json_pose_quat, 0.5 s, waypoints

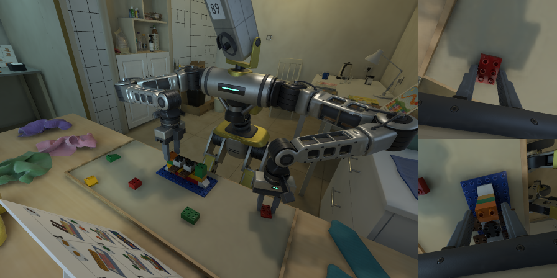R 355 -105 91, 0 0 -100, -100 0 0, 45. L 341 265 23, 0 0 -100, 35 -94 0, 32. Base. Camera 802 302 493, -76 -43 -49, -51 86 5
{"right": {"position": [0.355, -0.105, 0.091], "rotation": [0.001, -0.706, 0.708, -0.001], "gripper": 0.045}, "left": {"position": [0.341, 0.265, 0.023], "rotation": [0.001, 0.984, 0.176, 0.000], "gripper": 0.032}, "base": [0.000, 0.000, 0.000]}

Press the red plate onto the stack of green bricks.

{"right": {"position": [0.356, -0.107, 0.109], "rotation": [0.001, -0.709, 0.705, -0.001]}, "left": {"position": [0.340, 0.263, 0.040], "rotation": [0.001, 0.984, 0.180, 0.000], "gripper": 0.000}}
